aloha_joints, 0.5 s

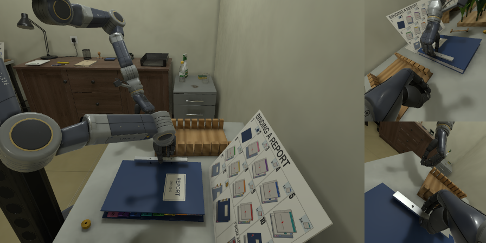R joints 32 45 -85 63 85 -56 -71, 467 -40 64, -1 2 -100, 0 100 2, 14, tips 15 32 124, 21 61 125, 4 60 125, -13 59 122, -27 58 109. L joints 59 76 -138 101 42 -13 51, 370 144 98, -21 -21 -96, -85 52 7, 0, tips 15 -42 124, 22 -51 126, 4 -49 125, -12 -51 122, -28 -53 109. Torso joints 680. Base. Camera 519 -672 561, 4 88 -48, 100 -4 1
[1.023, 1.324, -2.411, 1.764, 0.737, -0.224, 0.883, 0.00, 0.015, -0.042, 0.124, 0.022, -0.051, 0.126, 0.004, -0.049, 0.125, -0.012, -0.051, 0.122, -0.028, -0.053, 0.109, 0.556, 0.789, -1.491, 1.093, 1.485, -0.979, -1.243, 0.14, 0.015, 0.032, 0.124, 0.021, 0.061, 0.125, 0.004, 0.060, 0.125, -0.013, 0.059, 0.122, -0.027, 0.058, 0.109, 0.680, 0.000, 0.000, 0.000]

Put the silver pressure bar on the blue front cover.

[1.023, 1.324, -2.412, 1.764, 0.737, -0.224, 0.883, 0.00, 0.015, -0.044, 0.123, 0.021, -0.049, 0.125, 0.004, -0.049, 0.125, -0.012, -0.051, 0.122, -0.028, -0.053, 0.109, 0.548, 0.777, -1.485, 1.072, 1.489, -0.971, -1.275, 0.01, 0.015, 0.045, 0.120, 0.021, 0.052, 0.123, 0.004, 0.058, 0.124, -0.012, 0.057, 0.121, -0.027, 0.059, 0.109, 0.680, 0.000, 0.000, 0.000]
